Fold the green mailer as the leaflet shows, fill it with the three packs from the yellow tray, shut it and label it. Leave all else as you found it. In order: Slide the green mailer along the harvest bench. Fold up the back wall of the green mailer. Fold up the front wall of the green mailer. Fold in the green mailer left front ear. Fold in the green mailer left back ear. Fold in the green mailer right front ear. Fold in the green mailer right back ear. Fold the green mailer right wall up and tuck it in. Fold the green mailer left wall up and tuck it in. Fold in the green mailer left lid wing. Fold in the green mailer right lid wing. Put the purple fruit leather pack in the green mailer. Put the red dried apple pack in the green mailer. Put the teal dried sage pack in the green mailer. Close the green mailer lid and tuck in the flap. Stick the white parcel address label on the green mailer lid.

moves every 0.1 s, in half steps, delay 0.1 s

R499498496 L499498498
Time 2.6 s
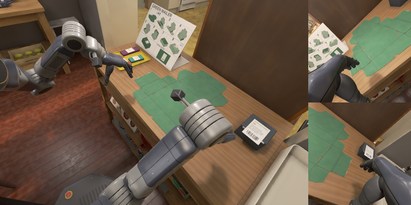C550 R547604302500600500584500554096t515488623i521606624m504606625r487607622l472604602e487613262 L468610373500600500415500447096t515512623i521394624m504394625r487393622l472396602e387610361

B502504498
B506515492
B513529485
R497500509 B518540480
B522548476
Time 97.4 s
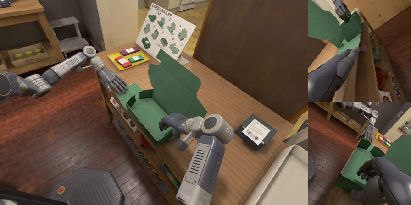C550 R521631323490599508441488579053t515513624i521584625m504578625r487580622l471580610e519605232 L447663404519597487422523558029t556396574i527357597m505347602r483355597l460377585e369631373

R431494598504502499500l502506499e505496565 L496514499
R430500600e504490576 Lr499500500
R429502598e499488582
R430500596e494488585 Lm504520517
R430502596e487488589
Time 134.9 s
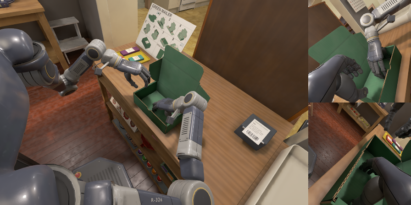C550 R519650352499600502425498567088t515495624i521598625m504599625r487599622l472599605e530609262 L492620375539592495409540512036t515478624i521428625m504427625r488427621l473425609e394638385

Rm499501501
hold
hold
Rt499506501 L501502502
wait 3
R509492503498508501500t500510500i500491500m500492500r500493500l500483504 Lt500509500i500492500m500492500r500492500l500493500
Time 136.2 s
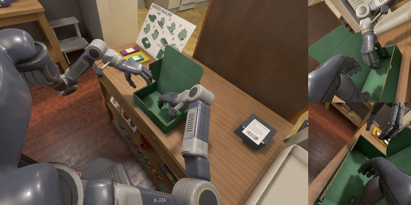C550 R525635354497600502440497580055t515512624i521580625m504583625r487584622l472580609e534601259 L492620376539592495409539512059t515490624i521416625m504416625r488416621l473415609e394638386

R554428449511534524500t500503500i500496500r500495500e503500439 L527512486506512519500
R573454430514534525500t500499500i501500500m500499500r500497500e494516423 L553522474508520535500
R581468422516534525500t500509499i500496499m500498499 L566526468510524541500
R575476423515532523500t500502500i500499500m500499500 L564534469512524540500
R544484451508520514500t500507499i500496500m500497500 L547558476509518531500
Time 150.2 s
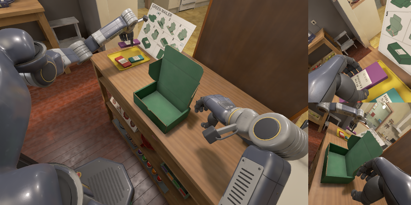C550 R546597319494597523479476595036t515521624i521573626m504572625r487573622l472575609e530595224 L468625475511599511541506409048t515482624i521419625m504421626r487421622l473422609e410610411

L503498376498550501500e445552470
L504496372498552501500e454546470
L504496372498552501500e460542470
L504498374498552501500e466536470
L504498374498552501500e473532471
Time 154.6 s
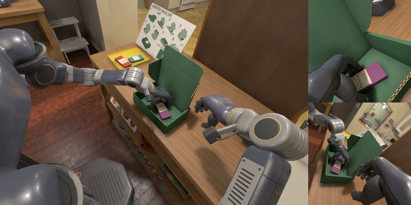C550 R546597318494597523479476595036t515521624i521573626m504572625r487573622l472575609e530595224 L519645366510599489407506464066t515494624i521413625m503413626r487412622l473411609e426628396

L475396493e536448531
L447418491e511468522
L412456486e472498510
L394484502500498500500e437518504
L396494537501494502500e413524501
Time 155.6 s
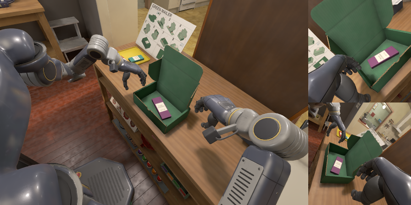C550 R546597319494597523479476595036t515521624i521573626m504572625r487573622l472575609e530595224 L481624383509599491409505458066t515494624i521413625m504413626r487412622l473411609e396628397

L439496597504488505500e441498484
L454496605504488505500e459490495
L466494610504486505500e475482507
L473492612504484505500e484476515
L475492614504484505500e489472520
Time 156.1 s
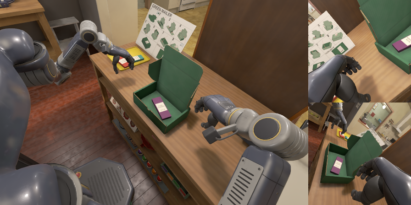C550 R546597319494597523479476595036t515521624i521573626m504572625r487573622l472575609e530595224 L467623412506600494415502448066t515494624i521413625m504413626r487412622l473411609e385625396

L475492614504484505500e494472521
L475492612505486503500e496470522
L477492611506486505500e499468523
L475492614506484505500e505466525
L480506600505486503500e505476517
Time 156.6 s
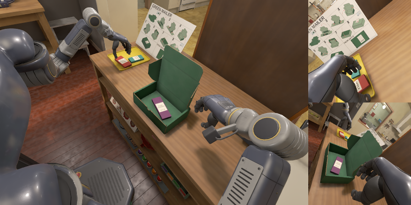C550 R546597319494597523479476595036t515521624i521573626m504572625r487573622l472575609e530595224 L459621447502600498424500435066t515494624i521413625m504413626r487412622l473411609e384616402

L485538575503488503500
L489550549
L496530520
hold
L499498496502498499500
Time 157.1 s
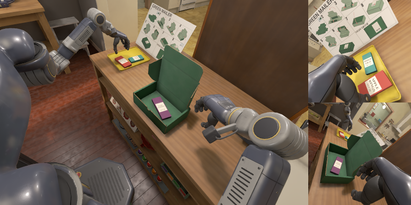C550 R546597319494597523479476595036t515521624i521573626m504572625r487573622l472575609e530595224 L457628460500600499427499431066t515494624i521413625m504413626r487412622l473411609e385617402

hold
hold
L499544496
L499586496502502499500
L499584498
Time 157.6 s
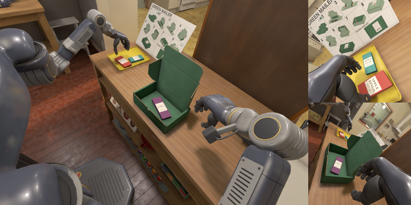C550 R546597319494597523479476595036t515521624i521573626m504572625r487573622l472575609e530595224 L457635459500600500428500431066t515494624i521413625m504413626r487412622l473411609e385623398

L499560498e498524478
L499544496501500502500
L499532496
L499518498
hold
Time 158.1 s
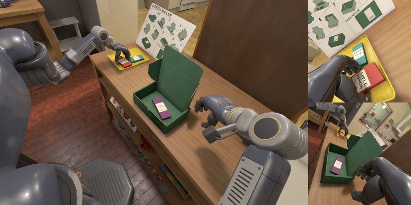C550 R546597319494597523479476595036t515521624i521573626m504572625r487573622l472575609e530595224 L457649459500600500427500431066t515494624i521413625m504413626r487412622l473411609e385628393

Lm501500500
hold
Lt500496500i500504500m500504500r500504500l500502500
Lt500495500i500505500m500505500r500505500l500503500
Lt500495500i500505500m500505500r500505500l500503500
Lt500495500i500505500m500505500r500505500l499504500
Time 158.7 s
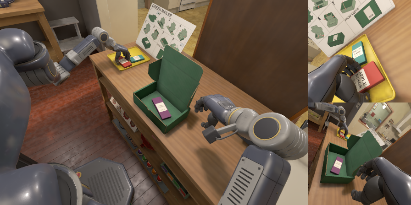C550 R546597319494597523479476595036t515521624i521573626m504572625r487573622l472575609e530595224 L457649459500600500427500431057t515490624i521417625m504417626r487417622l473414609e385628393

Lt500496500i500505500m500505500r500505500l500504500
Lt500501500i500505500m500506500r500505500l500504500
Lt500498500i500501500m500500499r500505500l500506500
Lt500492499i500501499m500500499r500503500
Lt501486499i500503500r501500500
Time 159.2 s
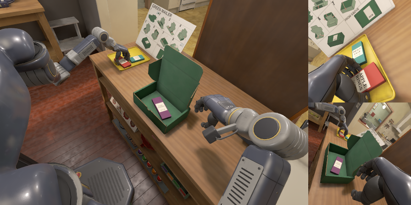C550 R546597319494597523479476595036t515521624i521573626m504572625r487573622l472575609e530595224 L457649459500600500427500431053t515488624i521420625m504420625r487422622l473423609e385628393

Lt500486499i500504500m500502500r501501500
Li500507500m500505500l500501500
Lr500502499
Lm500505499l500501500
hold
L499496498m500504499r500501500
L498484499
L498466499499500498500
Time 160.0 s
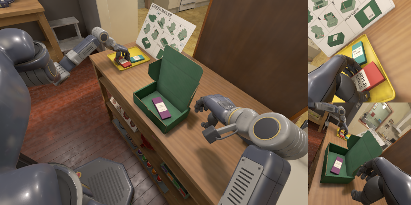C550 R546597319494597523479476595036t515521624i521573626m504572625r487573622l472575609e530595224 L457648459500600500427500431051t515487624i521421626m504421625r487421621l473424609e385627394

L498444499
L499432498
L499454498
L499484498
hold
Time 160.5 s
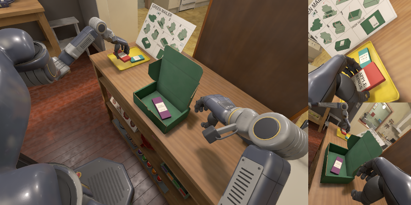C550 R546597319494597523479476595036t515521624i521573626m504572625r487573622l472575609e530595224 L457637459501600500427500431051t515487624i521421626m504421625r487421621l473424609e385622398

hold
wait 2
L497498497
hold
L498498499
hold
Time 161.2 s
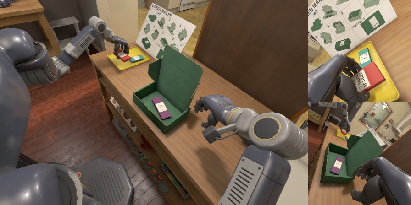C550 R546597319494597523479476595036t515521624i521573626m504572625r487573622l472575609e530595224 L457637459500600500427500431051t515487624i521421626m504421625r487421621l473424609e385622398

hold
L501458489
L505424474500502500500e497464526
L512438436500508500500e493480512
L519472401500512500500e495510491
L522490383500516500500t499488498e499522484
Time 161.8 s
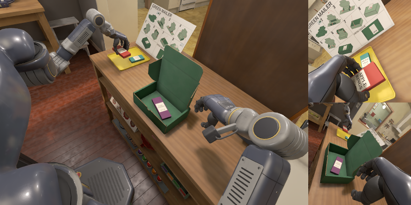C550 R546597319494597523479476595036t515521624i521573626m504572625r487573622l472575609e530595224 L459626450501600500425500434051t515487624i521421626m504421625r487421621l473424609e384620400

L523494381500516500500e502522485
L524496382498516501500e507518488
L524496382498514501500e514514492
L525496380498514501500e518512499
L525496380498516501500e526508505
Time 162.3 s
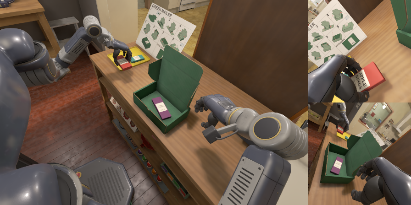C550 R546597319494597523479476595036t515521624i521573626m504572625r487573622l472575609e530595224 L465624418500600500416501445051t515487624i521421626m504421625r487421621l473424609e386625397

L530496383498516501500e537502512
L537496387500514500500e552496520
L551498397500512500500e571488529
L565500403498510501500e591480533
L575502409498508501500
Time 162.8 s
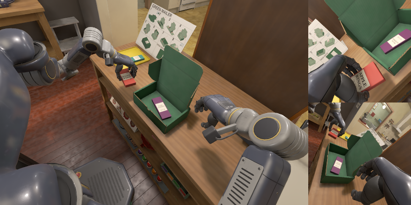C550 R546597319494597523479476595036t515521624i521573626m504572625r487573622l472575609e530595224 L477624387500600500410500456051t515487624i521421626m504421625r487421621l473424609e402623403

L581504413500508500500
L583504415499508498500
L585502421499508498500e608474493
L595502449500506500500e593472491
L603508480499504498500e573478485
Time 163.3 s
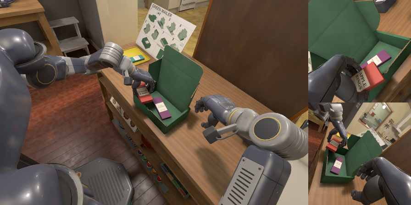C550 R546597318494597523479476595036t515521624i521573626m504572625r487573622l472575609e530595224 L500625365500600500407500463051t515487624i521421626m504421625r487421621l473424609e433615403

L590526502e540494486
L569546515
L535568513
L508580506
L497566503
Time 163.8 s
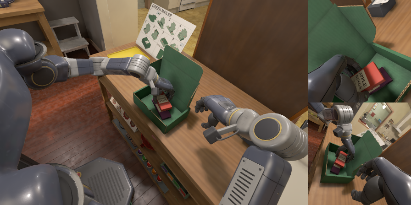C550 R546597318494597523479476595036t515521624i521573626m504572625r487573622l472575609e530595224 L519640365500600500407500464051t515487624i521421626m504421625r487421621l473424609e436620399

L496542501
L496520501
L498504501500500500500
L498498501t501488499
hold
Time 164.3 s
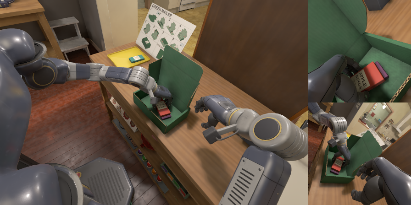C550 R546597318494597523479476595036t515521624i521573626m504572625r487573622l472575609e530595224 L519646365500600500407500464051t515487624i521421626m504421625r487421621l473424609e433623397

hold
hold
L496498501
hold
L498498501
Le502492506
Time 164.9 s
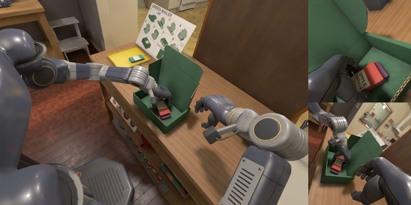C550 R546597318494597523479476595036t515521624i521573626m504572625r487573622l472575609e530595224 L519645366500600500407500464051t515487624i521421626m504421625r487421621l473424609e433623397

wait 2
Lt500494500i500503500m500502500r500501500
Lt501500500i500501500m500501500r500501500
Lt500501500i500498500m500498500r500498500l500498500
Lt500502500i500497500m500497500r500497500l500497500
Lt500503500i500496500m500496500r500495500l500495500
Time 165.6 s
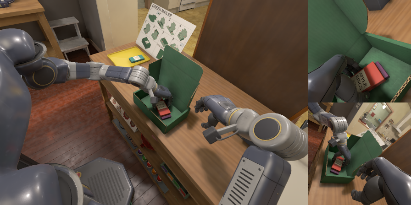C550 R546597318494597523479476595036t515521624i521573626m504572625r487573622l472575609e530595224 L519645366500600500407500464055t515489624i521419626m504420625r487420622l473423609e433622398

Lt500505500i500495500m500495500r500494500l500490500
Lt500503500l500491500
Lm500497500
hold
hold
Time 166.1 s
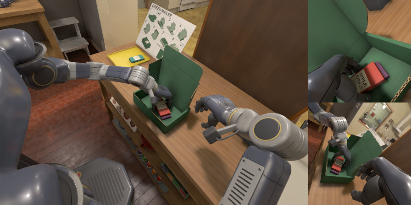C550 R546597318494597523479476595036t515521624i521573626m504572625r487573622l472575609e530595224 L519645366500600500407500464064t515493624i521414626m504414625r487413622l473412609e433622398

Ll500499500
hold
L498472501
L498422501
L478400496
L443418490e504468520
L413448503500496500500e471488521
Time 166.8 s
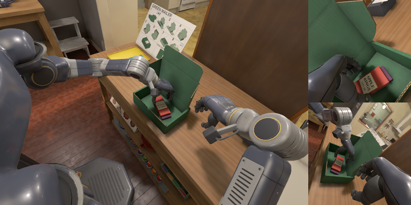C550 R546598318494597523479476595036t515521624i521573626m504572625r487573622l472575609e530595224 L516630365500600500407500464064t515493624i521414626m504413625r487413622l473412609e437615401

L397474526500486500500e441510518
L397490554499476498500e419522514
L406496576499470498500e399500524
L411496587499466498500e382472533
L414496590499464498500e382480518
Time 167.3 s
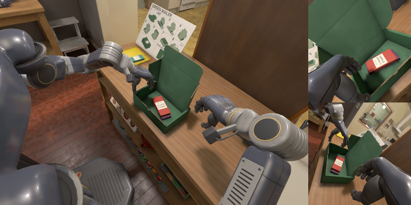C550 R546597318494597524479476595036t515521624i521573626m504572625r487573622l472575609e530595224 L490624378503600500415502447064t515493624i521414626m504413625r487413622l473412609e412615408

L423496594499462498500e399502497
L438494602501456498500e423508487
L462494609501450496500e453502491
L485494613501446496500e488494501
L501494615501444496500e511488509
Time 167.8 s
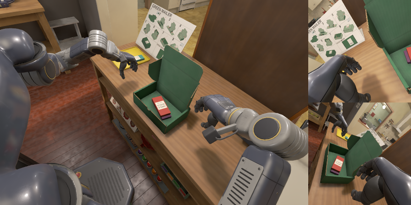C550 R546597319494597524479476595036t515521624i521573626m504572625r487573622l472575609e530595224 L475623406506600501444505417064t515493624i521414626m504413625r487413622l473412609e395615406

L507494615501444496500e525482513
L509492614503444495500e532478518
L509492614503442495500e539474520
L511492614502442493500e545472518
L511492614502444493500e551470516
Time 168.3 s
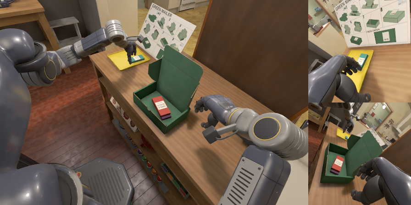C550 R546597319494597523479476595036t515521624i521573626m504572625r487573622l472575609e530595224 L476622439509599505495506400064t515493624i521414626m504413625r487413622l473412609e403609411

L511492614503444495500e559466516
L511492614503444495500e567458516
L511510599503450495500
L508542577503460495500
L506548548503474497500
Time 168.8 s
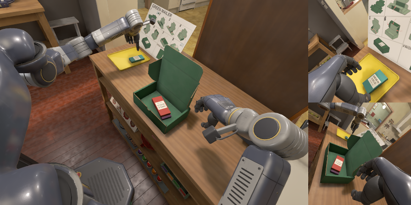C550 R546597319494597523479476595036t515521624i521573626m504572625r487573622l472575609e530595224 L479623468509599510544505410064t515493624i521414626m504413625r487413622l473412609e418602413

L503526518
hold
hold
L499498498500500500500
hold
